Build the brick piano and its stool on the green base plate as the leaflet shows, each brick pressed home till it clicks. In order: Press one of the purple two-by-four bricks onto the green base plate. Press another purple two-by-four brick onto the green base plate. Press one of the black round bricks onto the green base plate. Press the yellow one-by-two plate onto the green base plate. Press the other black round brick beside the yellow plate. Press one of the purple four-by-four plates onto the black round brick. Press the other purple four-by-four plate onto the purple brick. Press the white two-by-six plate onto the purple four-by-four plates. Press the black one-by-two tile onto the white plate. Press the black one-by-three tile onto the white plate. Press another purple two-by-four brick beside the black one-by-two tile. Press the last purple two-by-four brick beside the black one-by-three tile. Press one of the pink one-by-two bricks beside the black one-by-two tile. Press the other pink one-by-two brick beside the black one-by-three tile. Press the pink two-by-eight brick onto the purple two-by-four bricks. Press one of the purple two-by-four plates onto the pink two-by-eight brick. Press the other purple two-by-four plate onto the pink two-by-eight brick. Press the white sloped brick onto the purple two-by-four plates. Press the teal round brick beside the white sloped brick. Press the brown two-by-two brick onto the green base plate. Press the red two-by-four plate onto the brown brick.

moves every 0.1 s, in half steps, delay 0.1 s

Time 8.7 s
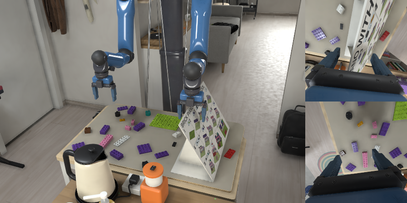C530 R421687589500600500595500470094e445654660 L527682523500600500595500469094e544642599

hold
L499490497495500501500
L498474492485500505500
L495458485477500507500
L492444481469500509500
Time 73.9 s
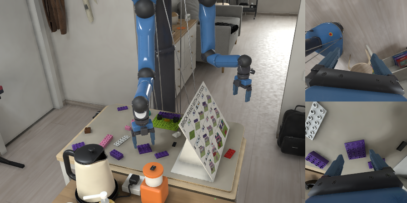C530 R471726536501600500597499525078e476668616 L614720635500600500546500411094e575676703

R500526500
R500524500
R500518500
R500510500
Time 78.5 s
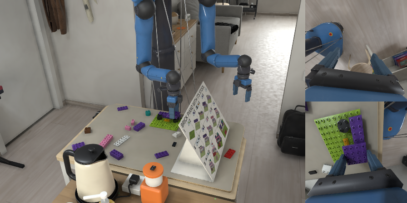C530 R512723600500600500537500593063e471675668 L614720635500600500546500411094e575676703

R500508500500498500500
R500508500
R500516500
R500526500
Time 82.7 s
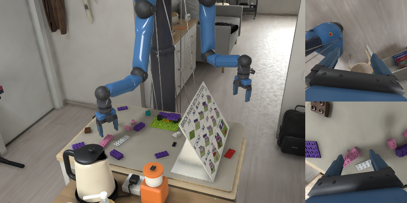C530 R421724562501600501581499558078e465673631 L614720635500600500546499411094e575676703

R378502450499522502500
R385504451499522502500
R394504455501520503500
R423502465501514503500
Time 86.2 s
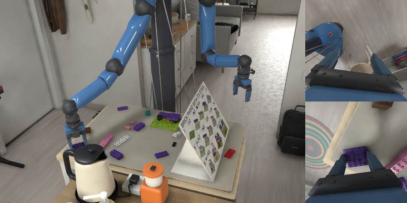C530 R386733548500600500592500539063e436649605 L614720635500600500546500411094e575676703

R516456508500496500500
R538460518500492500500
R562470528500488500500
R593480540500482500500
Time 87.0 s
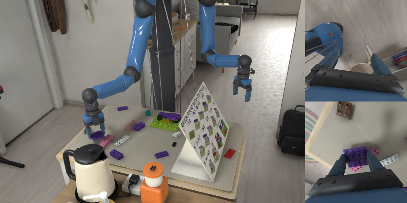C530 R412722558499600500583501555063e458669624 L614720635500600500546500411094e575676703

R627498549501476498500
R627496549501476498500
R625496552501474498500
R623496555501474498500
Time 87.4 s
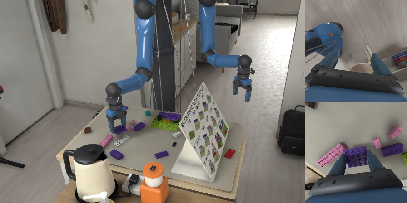C530 R440722568499600500572501570063e473675640 L614720635500600500546500411094e575676703

R621498559501474498500
R617498566501474498500
R614496571499476497500
R610496578499476497500
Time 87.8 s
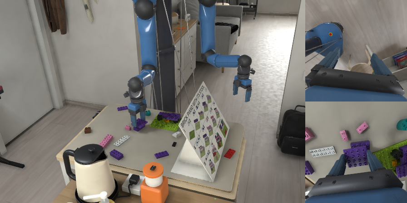C530 R466721581499600500557500582063e480677659 L614720635500600500546500411094e575676703

R604496584501476498500
R589496581501478498500
R572500571501482498500
R546510551501488498500
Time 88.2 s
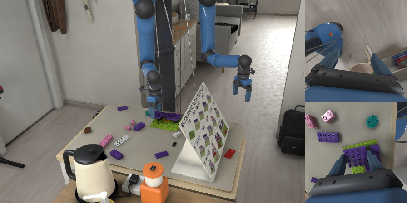C530 R488720598499600500542501591063e475674676 L614720635500600500546500411094e575676703

R525516529501492498500
R512512512
R504506505
hold
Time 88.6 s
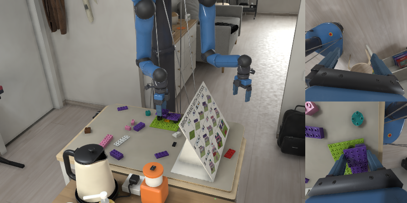C530 R494722606500600500536500593063e470672681 L614720635500600500546500411094e575676703

hold
hold
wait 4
R501500498
R499504497
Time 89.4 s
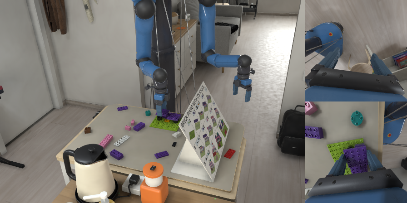C530 R495722606500600500536500593063e470672681 L614720635500600500546500411094e575676703

R499510497500502500500
R500516500
R502512501
R502504501
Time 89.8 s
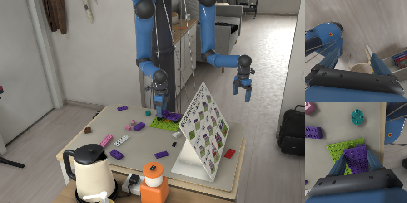C530 R495724605500600500537500593063e470672681 L614720635500600500546500411094e575676703

R503502499
R501504498
R500514500
R500524500
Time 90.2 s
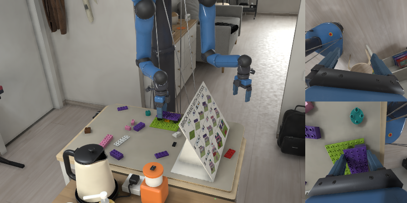C530 R495725605500600500537500593063e470672681 L614720635500600500546499411094e575676703

R500532500
R500534500
R500532500
R499532502
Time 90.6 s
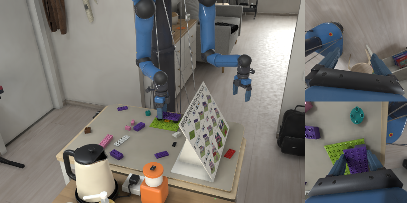C530 R495726605500600499537501593063e470672681 L614720635500600499546499411094e575676703

hold
hold
R500516500
R500502500503500499510
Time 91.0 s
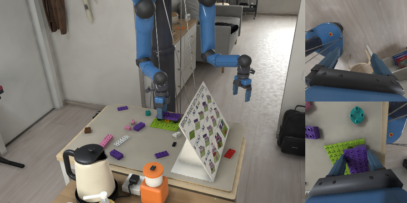C530 R495727605500600499537501593063e470672681 L614720635500600499546499411094e575676703

R500500500503500499506
hold
hold
hold
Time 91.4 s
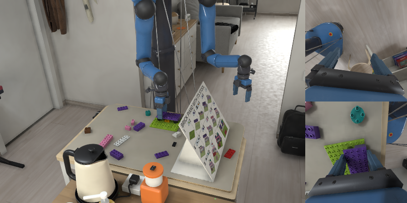C530 R495726605500600500537500593068e470672681 L614720635500600500546500411094e575677703

hold
hold
hold
R498480499
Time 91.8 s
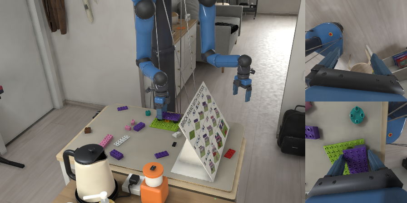C530 R495727605500600500537499593069e470672681 L614720635500600500546499411094e575676703

R495462497500504500477
R485466486500516500500
R470482472500530500500
R448494450500552500500
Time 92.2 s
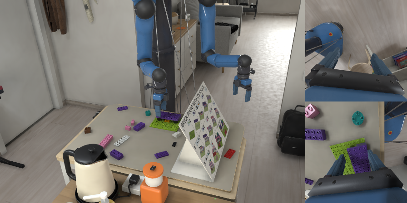C530 R493720603500600501545499590068e471673680 L614720635500600500546499411094e575676703

R428500433499570502500
R415504423501580503500
R411506419501586503500
R409508415499588502500
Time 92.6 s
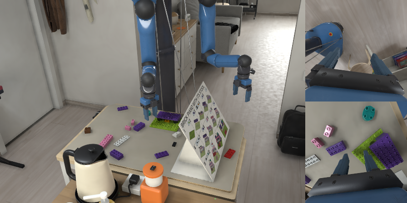C530 R477721589500600501584499554046e479675669 L614720635500600500546499411094e575676703

R408510416499588502500
R408510416499588502500
R411510416499588502500
R415510421499584502500
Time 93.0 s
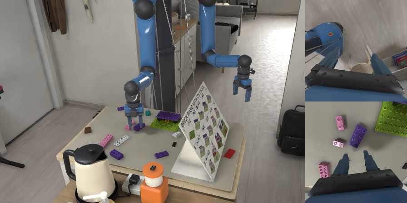C530 R457723570501600500600500490046e478677649 L614720635500600500546499411094e575676703

R424508429499576502500
R443506447499556502500
R462502466499536502500
R483500482499518502500
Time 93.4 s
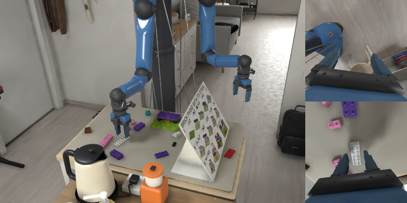C530 R442725557500600500583500444046e471674632 L614720635500600500546500411094e575676703

hold
hold
hold
hold
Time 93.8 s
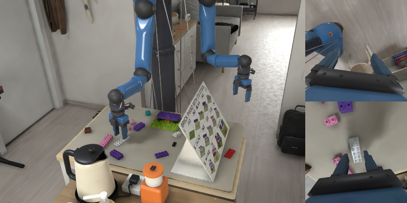C530 R441724556500600500580500440046e469673630 L614720635500600500546500411094e575676703

R501506503
R502510504
R502518504
R502524501
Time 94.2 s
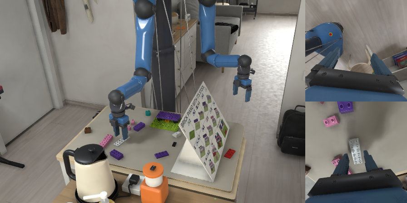C530 R441726556500600500580500440046e470673630 L614720635500600500546500411094e575676703

R500526500
R500524500
R500516500
R500508500
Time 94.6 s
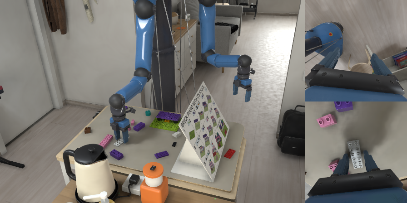C530 R441732556500600500580500440046e470673631 L614720635500600500546500411094e575676703

R500502500
hold
R500500500500500500460
R500500500500500500460
R500498500500500500460
hold
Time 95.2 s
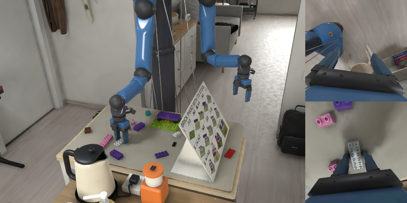C530 R441732556500600500580500440046e470673631 L614720635500600500546500411094e575676703

R500500500500500500468
hold
hold
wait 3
R502478504500498500500
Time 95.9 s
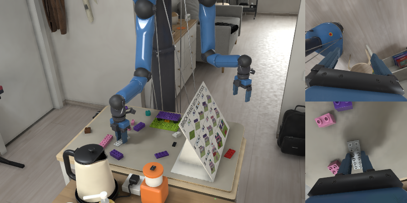C530 R441732556500600500580500440031e470673631 L614720635500600500546500411094e575676703

R509458508500492500500
R523460516500480500500
R542470528501464498500
R565478544501444498500
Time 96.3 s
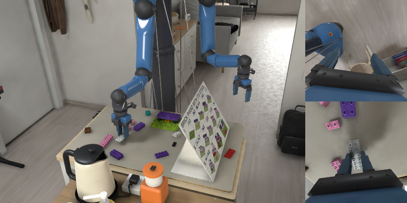C530 R445725559500600500586500449031e471674633 L614720635500600500546500411094e575676703

R583486557500428500500
R594490566500420500500
R599490569501416498500
R600492570501414498500
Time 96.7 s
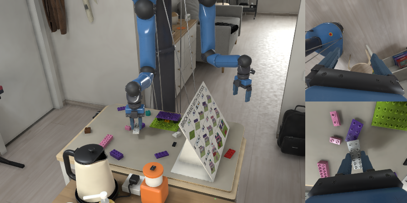C530 R463722571499600500600501502031e477676647 L614720635500600500546500411094e575676703

R600492570501412498500
R600492570501412498500
R599494569501416498500
R594498566501420498500
